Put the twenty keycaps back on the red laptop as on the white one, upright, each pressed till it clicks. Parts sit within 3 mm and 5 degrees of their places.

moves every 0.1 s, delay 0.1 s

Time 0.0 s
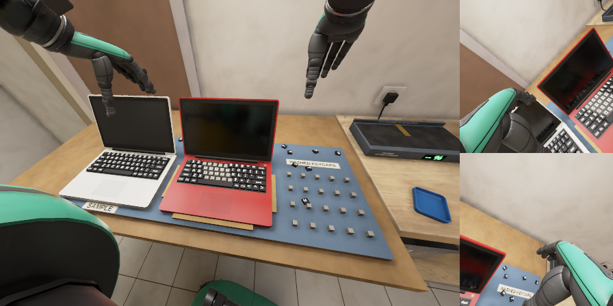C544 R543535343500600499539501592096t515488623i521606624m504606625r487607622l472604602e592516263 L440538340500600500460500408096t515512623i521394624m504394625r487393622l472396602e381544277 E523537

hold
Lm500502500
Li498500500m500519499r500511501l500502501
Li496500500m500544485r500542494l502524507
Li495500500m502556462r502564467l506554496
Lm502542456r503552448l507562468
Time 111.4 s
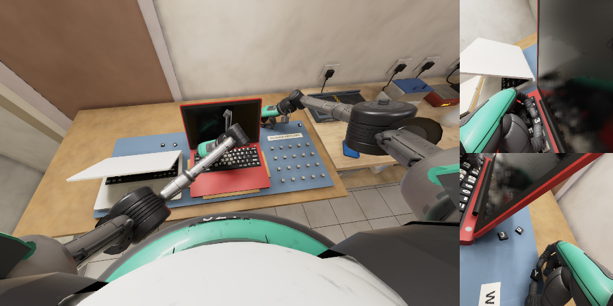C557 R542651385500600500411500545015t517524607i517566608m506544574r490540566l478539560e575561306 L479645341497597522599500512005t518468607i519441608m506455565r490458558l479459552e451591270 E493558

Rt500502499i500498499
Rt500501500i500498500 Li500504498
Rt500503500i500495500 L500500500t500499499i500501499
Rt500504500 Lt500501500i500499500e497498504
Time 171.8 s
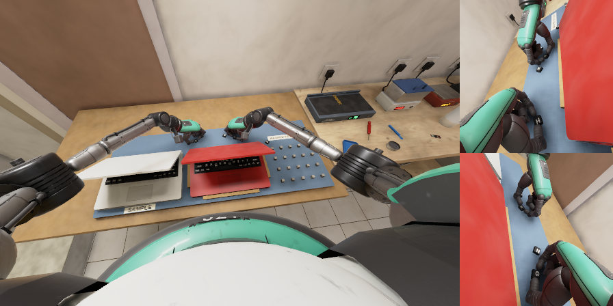C557 R506651367500600500415500553006t518531606i518562608m507543574r490540566l479539559e575581291 L462651364500600500419500441007t517469607i518437608m506456574r490460566l479461559e409571280 E493558

Rt500498500i500499500 Lt500499500i500501500
Rt500499499i500498499m500500499r500500499l500500499 Lt500499498i500503498m500500499r500500499l501500499
Rt500501498i501497498m500500497r500500497l500500497 Lt501498498i501504498m500500497r500500497l501500497
Rt500504498i501496498 Li501504498
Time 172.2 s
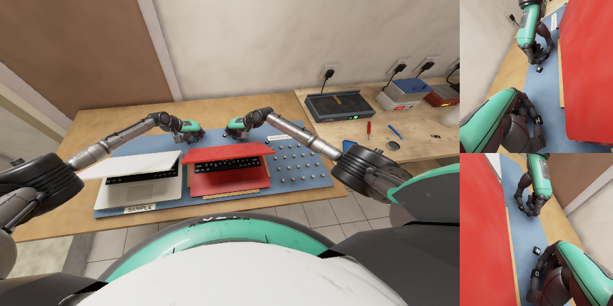C557 R506651367500600500415500553005t518531606i518560608m507543574r490540566l479539559e575581291 L462651364500600500419500441004t517467607i518440608m506456574r490460566l479461559e409571280 E493558

Rm500500497r500500497l501500497 L500497500t501496498i501504498m500500497r500500497
Rt500503499m500500497r500500497l501501498 L500493500t500496498m500500497r500500497l500500498
R500498500m500500497l501501498 L496489499500501500500m500500497l500500498
R500494500m500500497r500500497l500500498 L489487499500502500500m500500497r500500497l500500498
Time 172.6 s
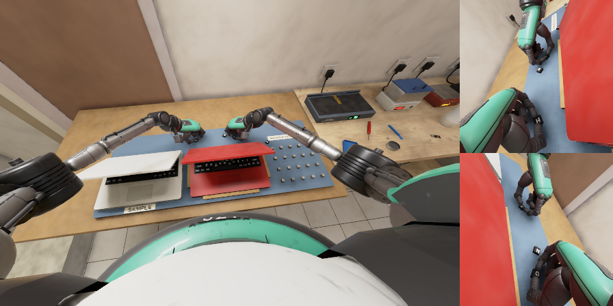C557 R506650367500600500415500553004t518532606i519560608m507543570r490540562l479539556e575581291 L462650364500600500419500441004t518468606i518440608m506456570r490460563l479461556e409571280 E493558

R505488502500499500500 L479486498500505500500m500500497r500500497l500499498
R515483505500498500500m500500497r500501498l500501498 L470486497500507500500
R530482508500497500500 L463489497500508500500m500500497r500499498l500499498
R543486510500495500500 L461494497500509500500
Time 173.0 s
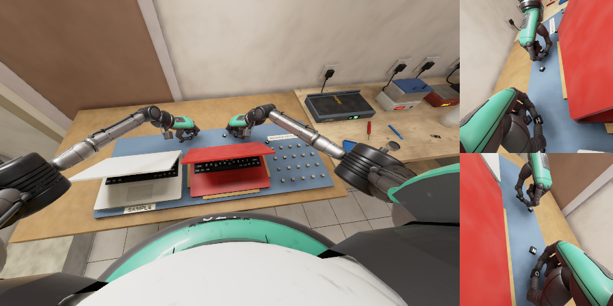C557 R509647368500600500415500552004t518532606i519560608m507544567r490540559l479540554e578579291 L454644363500600500416500446004t518467606i518440608m506456567r490460559l479460554e404569278 E493558

R552491512500494500500m500501499r500501499l500501499 L461499497500509500500
R556497512500494500500 L461503497499509500500m500499499r499499499l500499499e498496501
R553505511499494500500 L464507497499508500500e501497504
R546513510499495500500r499501499 L468512498500507500500e506500506
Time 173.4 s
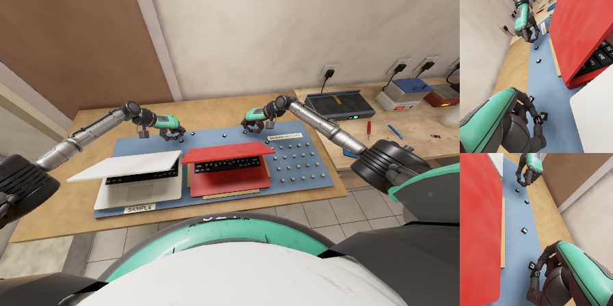C557 R528643372500600501411500545004t518532606i519560608m507544564r490541558l479541552e585576290 L438644362500600500410500457004t518467606i518440608m506456565r490459558l478459552e401567277 E493558

R532517507500496500500 L477515498500505500500
R516516503 L489514499
R504512501 L497511499
R500509500500500499500 L500509500
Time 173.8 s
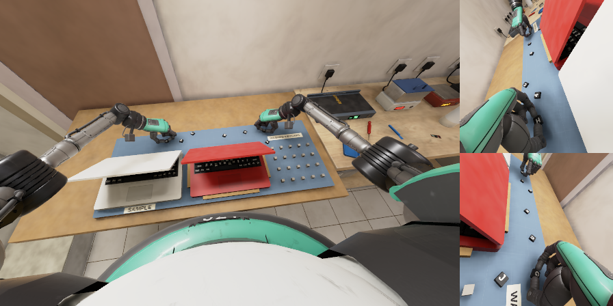C557 R542648375499600500408499540005t518532606i519560608m507544564r490542557l478541552e585575291 L429649361500600500407500464005t518467606i518440608m506455564r490458557l478458552e404568279 E493558

R499505500 L500506500
hold
hold
Lt500497499r500499500
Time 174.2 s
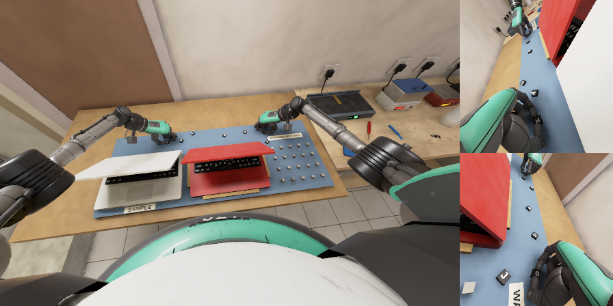C557 R542650376500600500408500540005t518532606i519560608m507544564r490542557l478541552e583575292 L429651361500600500407500463005t518467606i518440608m506455564r490458557l478458552e406569280 E493558

L500500500t500499500i500501500r500499500
Lt500501500i500499500r500501500
Lt500502500i500498500r500501500
Lt500503500i500497500
L500499500t500503500i500497500
L500494500t500505500i499493500m500500502r500500501l500501501
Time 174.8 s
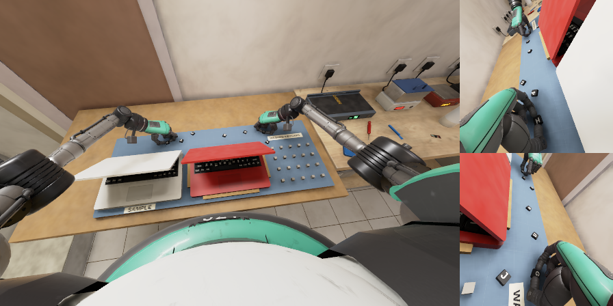C557 R542651375500600500408500540005t518532606i519560608m507544564r490542557l478541552e583575292 L429651361500600500407500463008t518470606i518438607m506455564r490459557l478458552e406569280 E493558

L502489500m500501505r500501504l501502503
L511485501500497500500t499502500i499497500m500501507l500501502
L524483503500493500500m500501507l501502503
L538484505500488500500m500500505r500500502l501501505
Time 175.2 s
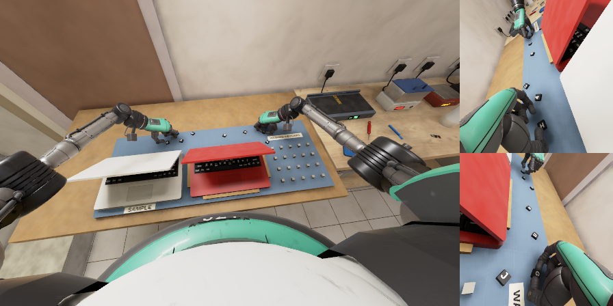C557 R542651375500600500408500540005t518532606i519560608m507544564r490542557l478541552e583575292 L432647362500600500408500461014t518474606i517432608m506456570r490460561l478460554e404568279 E493558

L549486507500484500500m500500503r500500502
L555491507500483500500r500500502e502497504
L557495508501482499500r500500502e507497509
L557498508501482499500r500500502
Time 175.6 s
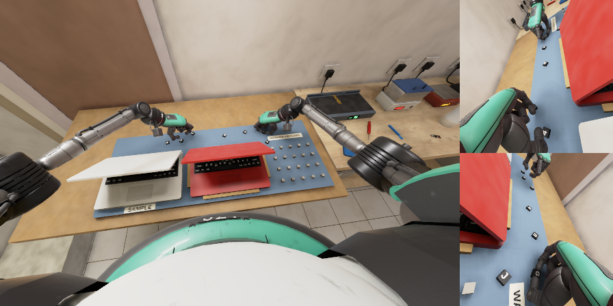C557 R542651375500600500408500540005t518532606i519560608m507544564r490542557l478541552e583576292 L451642364499600500418499443014t517474606i517433608m506457574r490460563l479461559e402567278 E493558

L556500508500482500500r500500502
L556500508500482500500
L555501508500482500500
L553504507501482500500
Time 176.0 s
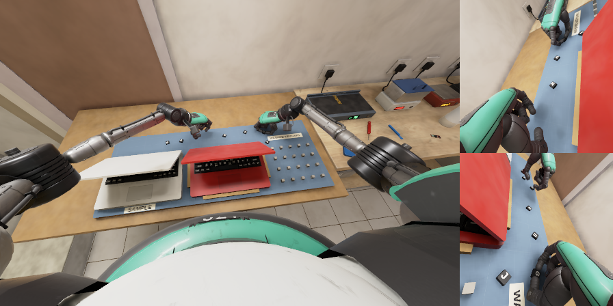C557 R542651375500600500408500540005t518532606i519560608m507544564r490542557l478541552e583575292 L474642367500600500435500424014t517474606i517433608m506457574r490460565l479461559e409567283 E493558

L548507507501484500500
L539511505501487500500
L528511504500490500500
L515508502500494500500
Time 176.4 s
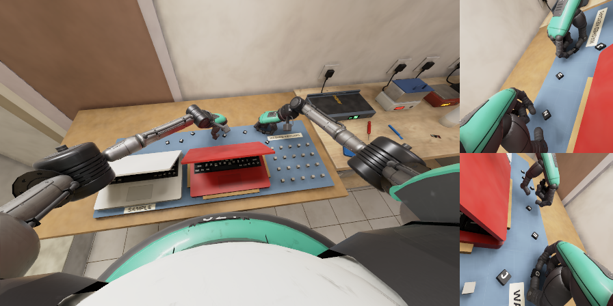C557 R541651375500600500408500540005t518532606i519560608m507544564r490542557l478541552e583575292 L492645369500600500451500413014t517474606i517433608m506457574r490460566l479461559e423572287 E493558

hold
hold
hold
hold
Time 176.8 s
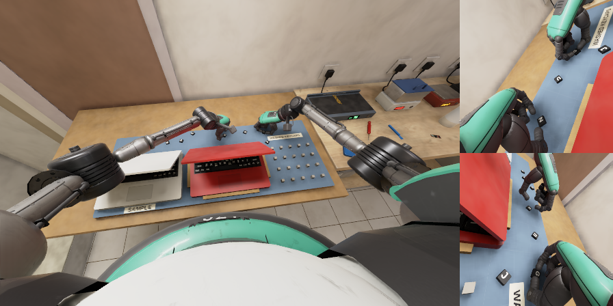C557 R542651375500600500408500540005t518532606i519560608m507544564r490542557l478541552e583575292 L495646369500600500454500411014t517474606i517433608m506457574r490460566l479461559e428573288 E493558

L501506503t500497500i500503500
L502511505500499500500t500498500i500502500
L502512503t500496499i500504499m500500498r500499498l500499498
L501508501t500501500i500501500m500500501r500500501l500500501
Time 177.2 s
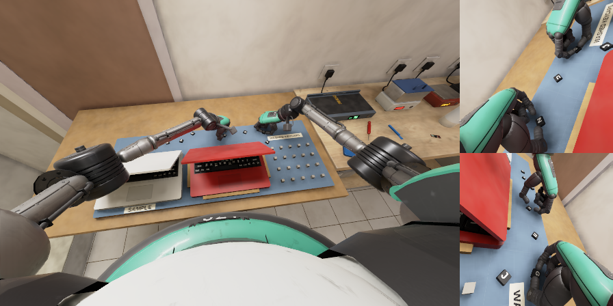C557 R542651375500600500408500540005t518532606i519560608m507544564r490542557l478541552e583575292 L495649371500600500455500411011t517472606i517434608m506457574r490460566l479461559e430573288 E493558

L500504500t500499499i500502499m500500499r500500499l500500499
Lt500500501i500500501m500500502r500500501l500500501
Lt500499500i500501500m500500501
Lt501497499i501504499m500500498r500500499l500500499
Lt500499500i500500501m500499500r500500501l500500501
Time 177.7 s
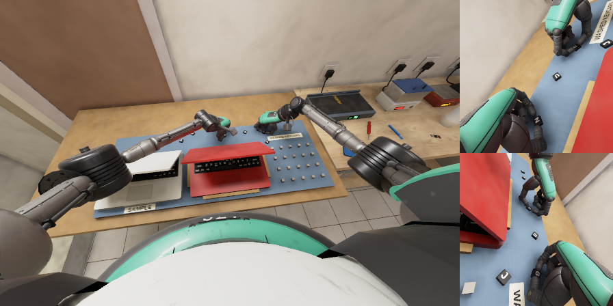C557 R542651375500600500408500540005t518532606i519560608m507544564r490542557l478541552e583575292 L495651371500600500455500411009t517471606i518436608m506457574r490460565l479461559e432574288 E493558

Rt500501499i500498499 Lt500496500i500504500m500500501
Rt499500500i500499500 Li500504501
R500500500t500499500i500501500 Lt500496500
Rt500498500i500502500 Lt500501500i500501500
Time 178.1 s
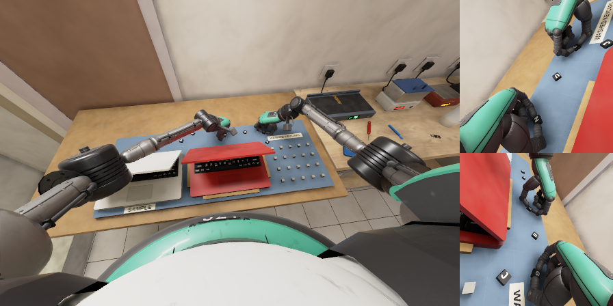C557 R542651375500600500408500540005t518532606i518560608m507544564r490542557l478541552e583575292 L495651371500600500455500411005t517468606i518439608m506457574r490460566l478461560e432574288 E493558

Rt500497500i500503500 Lt501499498i501502498m500500498r500500499l501500499
R500499500t500496500i500504500 Lt501498498i501503497m500500497r500500497l501500497
R500496500t500496500i499507500m500499504r500499502l500499502 Lt501496498i501504498m500500497
R500492500m500500506r501497503l500500503 L500500500t500496499m500500497r500500497
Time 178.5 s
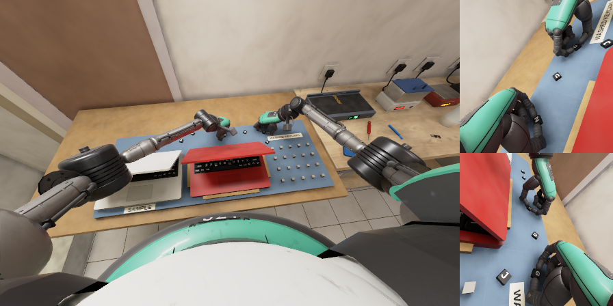C557 R542651375500600500408500540009t518529606i518563607m507544564r490542557l478541552e583575292 L495651371500600500455500411004t518468606i518440607m506457573r490460565l479461559e432574288 E493558

R498489500i499503500m500499507r500499506l500500504 Lm500500497r500500497l500500497
R494488500500501500500m500500506l500500503 Lt500497499m500500497
R488489500 L500498500m500500497r500500497
R483488500500501500500r500500502l500500502 L500494500m500500497r500500497l501499498
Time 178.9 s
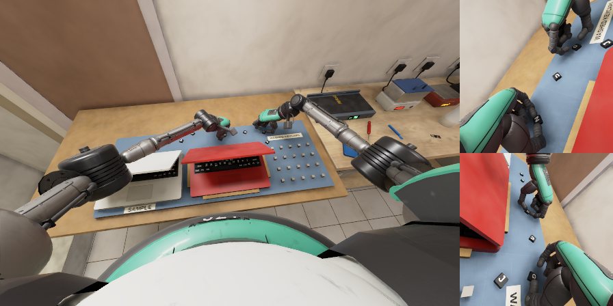C557 R541647375500600500409500541014t518527606i517568607m507543572r490540563l478541556e585575292 L495651371500600500455500411004t518467606i519440608m507457569r490460561l479461555e432574288 E493558

R479489500500502500500r500500502 L494488499500497500500
R478492499500502500500l500500501 L483484497500493500500m500499498r500499498l500499498
R476496499500502501500r500500502l500499501 L467483495500488500500e468497491
R475499499500502500500 L455483493500483500500e462497487
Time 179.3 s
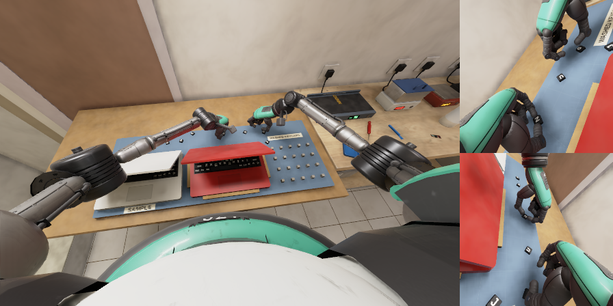C557 R533643375500600500410500543014t518527606i517568608m507544574r490541565l478541558e584575292 L492647370500600500459500409004t518468606i519440608m507457566r490460559l479460553e427574287 E493558

R476502499500502500500 L446487491500480500500m500499499r500499499l500499499e461498482
R478505499500502500500l501499501 L444492491500479500500e465500480
R483507500500502500500 L443496491500479500500e469500479
R487509499 L444499491500478500500e473500480
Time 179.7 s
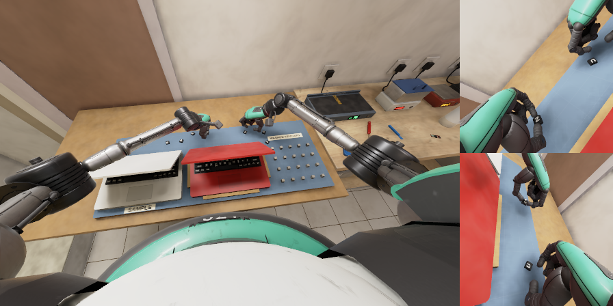C557 R524644375500600500411500545014t518527606i517568608m507544574r490540566l478540559e580576293 L472642367500600500484500401005t518468606i519440608m506455565r490458557l478459552e412573281 E493558

R492506500 L443500491500478500500e475499480
L443500491500479500500e478498482
R499500500 L443500491500479500500e480497483
L444501492500478500500e483496484
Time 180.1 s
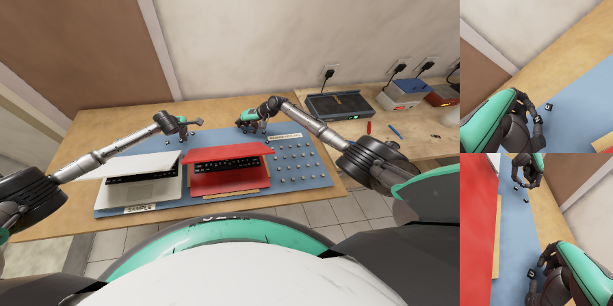C557 R520646375500600500411500546014t518527606i517568608m507544574r490540567l479539559e577577294 L449641364500600500514500401005t518468606i519440608m506455565r490458557l478458552e402573272 E493558

L444504491500478500500e485496485
L444506491500479501500
L447510490500480501500
L453515490500482500500
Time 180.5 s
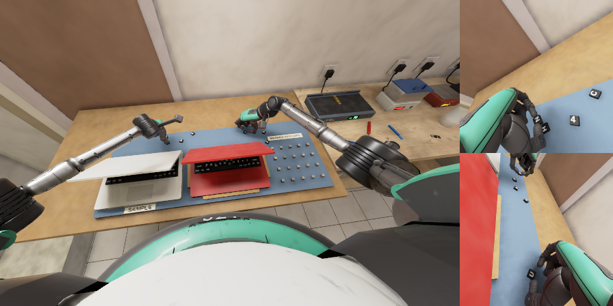C557 R520646375500600500411500546014t518527606i517568608m507544574r490540567l479539559e577577294 L426643361500600501543500410005t518468606i519440608m506455565r490458557l478458552e395571266 E493558

L466517492500487500500
L483515496
L497511499
L501508500
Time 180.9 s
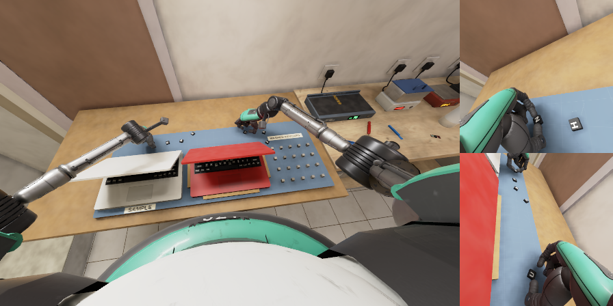C557 R520646375500600500411500546014t518527606i517568608m507544574r490540567l479539559e577577294 L412649358500600500559500419005t518468606i519440608m506455565r490458557l478458552e394572263 E493558

L501506500
hold
hold
R498505501t500503500i500497500
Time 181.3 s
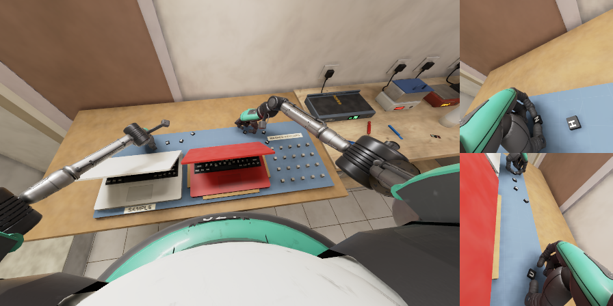C557 R520646375500600500411500546014t518527606i517568608m507544574r490540567l479539559e577577294 L412652358500600500559500419005t518467606i519440608m506455565r490458557l478458552e395573263 E493558

R496509502500499500500t500501500i500499500r500500499
R496510502t500504499i501497499m500500498r500500497l500500498 L500501500
R499507501t499500500i500499500m499500501r500500499l501500500
R500504500t499501499i500498499m499500500
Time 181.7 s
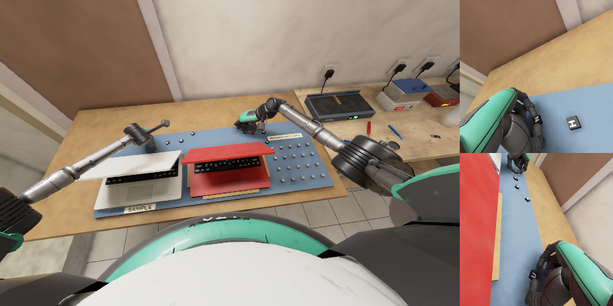C557 R519649376500600500411500545011t518528606i518566607m507544573r490540566l479539559e574577295 L412652358500600500559500419005t518468606i519440608m506455565r490458557l478458552e395573263 E493558

R500502500t500500501i500499501m500500502r500500501l500500501
Rt500501500i500499500
Rt501503499i501497499m500500498r500500498l500500498
Rt500501500i500499500m499500500r500500501l501500500
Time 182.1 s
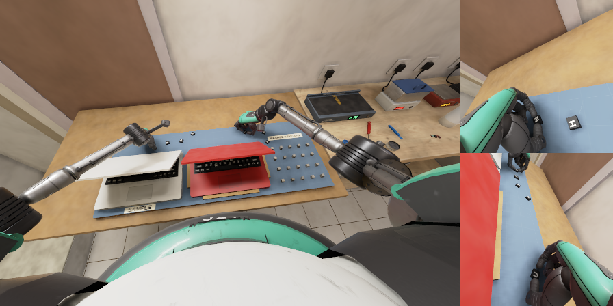C557 R519650376500600500411500546009t517529606i518565607m506543574r490540566l479539559e574577295 L412652358500600500559500419005t518468606i519440608m506455565r490458557l478458552e395573263 E493558

Rt500504501i500496501m500500501r500500501 Lt500498499i500502500
Rt500503501i500496501l500500502 L500500500t499500500i500501500
Rt500503500i500495500m500500501l500500501 Lt500501500i500499500
Rt500502500i501495500 L500500500t500502500i500498500
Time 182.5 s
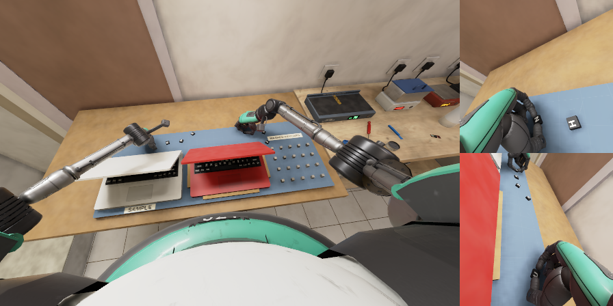C557 R519650376500600500411500546005t517532606i518562608m506543574r490540566l479539559e574577295 L412652358500600500559500419005t518468606i518440608m506455565r490458557l478458552e395573263 E493558

Rt500500499i500498499m500500499r500500499 Lt501503500i500497500
Rt501502498i501496498m500500497r500500497l500500497 Lt500504501i499496500
Rt501503497l501500497 L500497500t500505500i499493500m500501504r500500502l500501501
Rt501505498i501495498m500500497r500500497 L500492500t499505501i498493500m500501505r500500504l500500503
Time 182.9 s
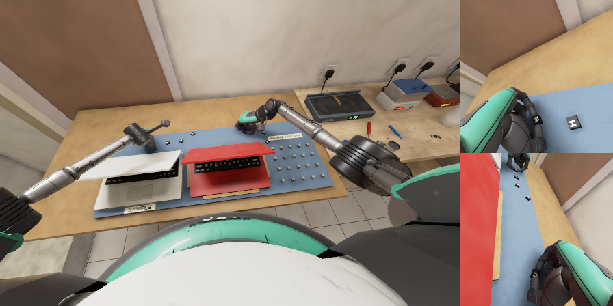C557 R519650376500600500411500546004t517532607i518560609m506543574r490540566l479539560e574577295 L412652358500600500559500419008t518470606i519438607m506455565r490458557l478458552e395573263 E493558

Rt500505498m500500497r500500497l501501498 L500484500t499503500i499496500m500500506r500501503l500502505
Rm500500497l500500498 L500475500t499500500i500499500m500500505r500503504l500501503
R500497500m500500497r500500497l500500498 L500477499i500501500m500500504r500502504
R500493500t500504498m500500497r500500497l500500498 L501487499t500499500m500501503l500500502
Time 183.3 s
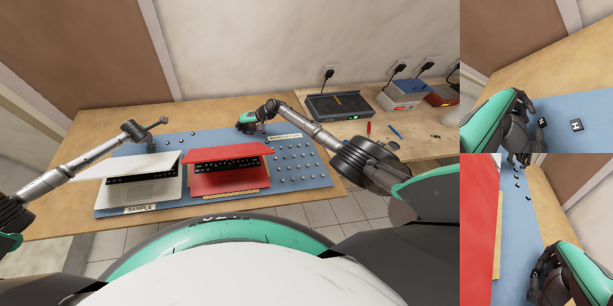C557 R519650376500600500411500546004t518532607i518560609m506543569r490540562l479540556e574577295 L412646358500600500559500419016t517474607i517431608m506456571r490460561l478460556e393571262 E493558

R503490499500505500500 Lr500499503l501501503
R509489498500514500500m500500497r500501498l500501498 Ll501501503
R516490496500524500500 L500500500
R521489495500532500500
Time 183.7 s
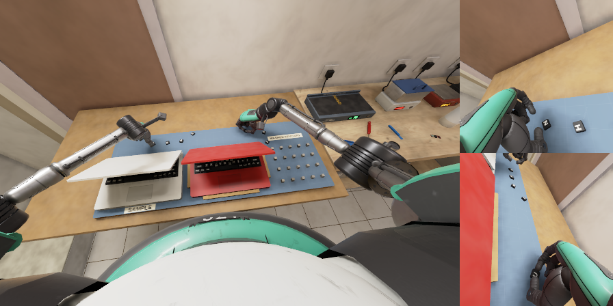C557 R520647375500600500415500553004t518532607i518560609m506543566r490540559l479540553e578577293 L412643358500600500559500419014t517474607i517432608m506457574r490460565l479461559e392570262 E493558

R523489494500536501500m500501499r500501499l500501499
R524490494500538501500
R524493494500539501500
R523495494500540500500e506510483
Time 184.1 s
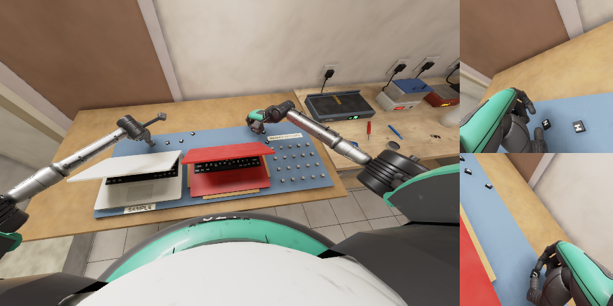C557 R529643373500600500448500586004t518532607i518560609m506544564r490541558l478541552e589579285 L412643358500600500559500419014t517473607i517432608m506457574r490460566l479461559e392570262 E493558

R523497494500540500500 Le499498502
R523498493500540500500
R522499492500540500500
R521501492500540499500
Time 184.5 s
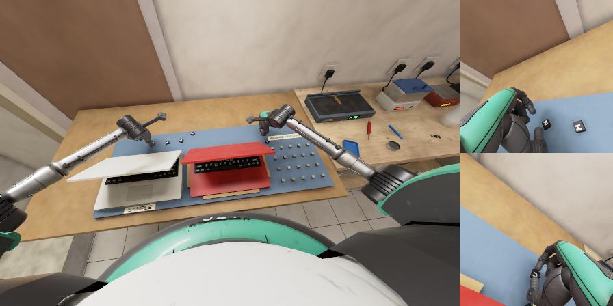C557 R538641371499600500501500600004t518532607i518560609m506544564r490542558l478541552e590583278 L412643358500600500559500419014t517473607i517432608m506457574r490460566l479461559e391570262 E493558

R520502491499539499500
R520503491499539500500
R520503491499539500500e480508503
R519504490499540500500e479507505
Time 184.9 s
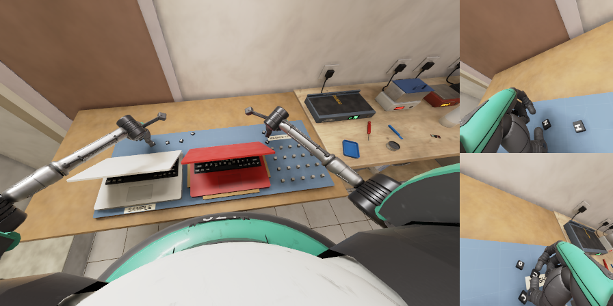C557 R546641368500600501546500589004t518532607i518560609m506544564r490542558l478541552e583588275 L412643358500600500559500419014t517473607i517432608m506457574r490460566l479461559e391570262 E493558

R519505490499540499500e477506507
R519509490499539500500e475505508
R518511491499537500500e475503509
R516512492499535500500e477501510
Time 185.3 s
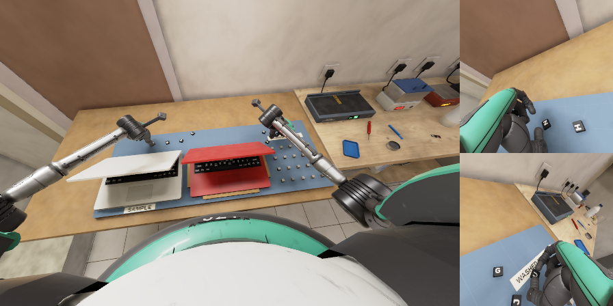C557 R555643364500600501589500545004t518532607i518560609m506544564r490542558l478541552e575591277 L412642358500600500559500419014t517473607i517432608m506457574r490460566l479461559e391570262 E493558

R511512494499526500500
R505512497499513500500
R501511499
R500509499
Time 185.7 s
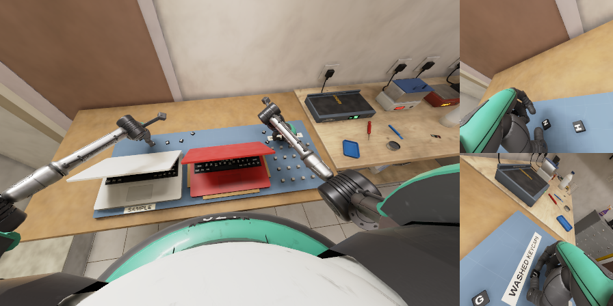C557 R560648361500600500599500511004t518532607i518560609m506544564r490542558l478541552e568591280 L412642358500600500559500419014t517473607i517432608m506457574r490460566l479461559e391570262 E493558

R500506499
hold
hold
R500501500t500503499i501496498 L505493494499507500500
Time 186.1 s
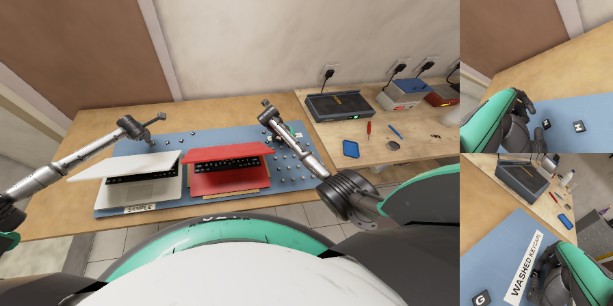C557 R560650361500600500599500511004t518532607i518560608m506544564r490542558l478541552e568591280 L412642358500600500559500419014t517473607i517432608m506457574r490460566l479461559e391570262 E493558

Rt500501499i500499499 L510486487499515501500
R500500500500500500500t500499500i500501500 L515479478499524502500
Rt500498500 L519476473499529502500
Rt500497500i500502500 L521474471499531502500
